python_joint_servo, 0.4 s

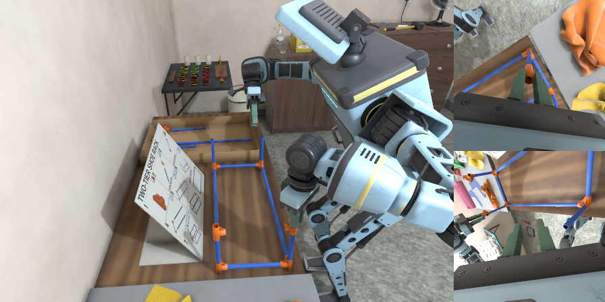R joints 102 46 -65 123 -81 63 -107, 421 -51 243, 1 71 -70, 0 -70 -71, 26. L joints 145 88 -107 127 -84 97 -4, 362 417 207, 1 0 -100, 67 74 1, 15. Torso joints 391. Base. Camera 533 934 770, 0 -83 -55, -100 3 -3
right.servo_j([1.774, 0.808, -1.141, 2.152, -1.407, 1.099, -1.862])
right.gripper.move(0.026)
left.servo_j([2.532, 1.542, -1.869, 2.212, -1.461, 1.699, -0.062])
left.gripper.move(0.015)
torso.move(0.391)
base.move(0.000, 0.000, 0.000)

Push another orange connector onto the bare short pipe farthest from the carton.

left.servo_j([2.526, 1.543, -1.871, 2.215, -1.468, 1.694, -0.062])
left.gripper.move(0.000)
